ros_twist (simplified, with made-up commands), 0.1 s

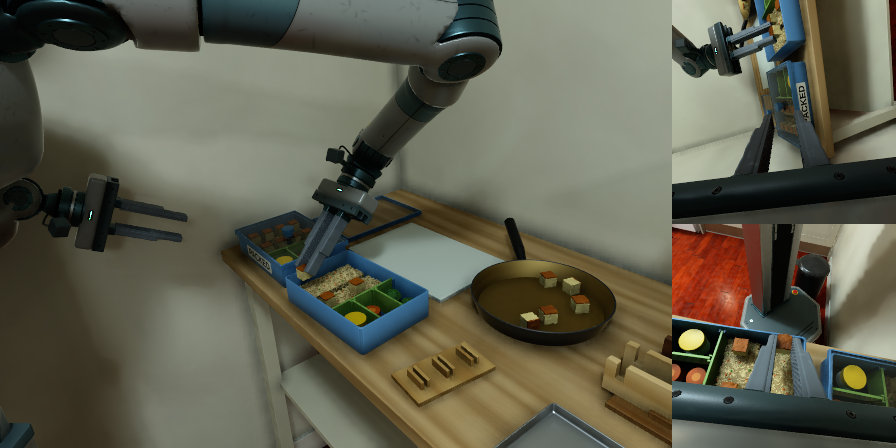R 339 -387 80, -47 53 -70, 75 66 0, 20. L 375 -139 157, 42 -79 -44, -25 37 -89, 30. Base. Camera -441 -532 512, 91 10 -41, 7 -99 -9

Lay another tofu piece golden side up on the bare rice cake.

right_twist: {linear: {x: 0.000, y: 0.001, z: -0.077}, angular: {x: 0.00, y: 0.00, z: 0.00}}
right_gripper: {position: 0.020}
left_twist: {linear: {x: 0.000, y: 0.000, z: 0.000}, angular: {x: 0.00, y: 0.00, z: 0.00}}
left_gripper: {position: 0.030}
cmd_vel: {linear: {x: 0.000, y: 0.000}, angular: {z: 0.00}}
